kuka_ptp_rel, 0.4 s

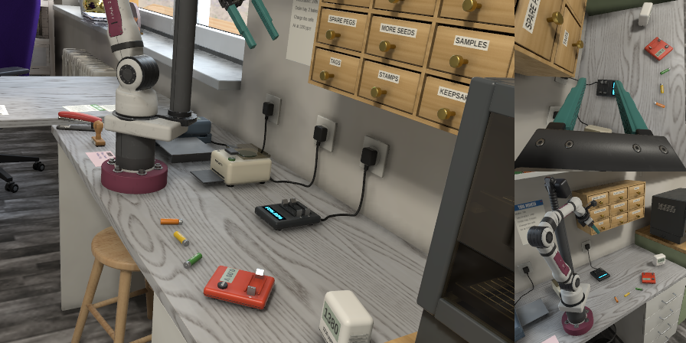R joints -83 -27 117 -23 58 -151, 67 321 419, 19 63 -75, 69 -63 -36, 47. Camera 1168 592 517, -92 -21 -33, -26 96 11

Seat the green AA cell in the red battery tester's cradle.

PTP_REL {A1 8.04, A2 4.64, A3 2.44, A4 -2.71, A5 0.58, A6 3.83}
GRIP(46.0)
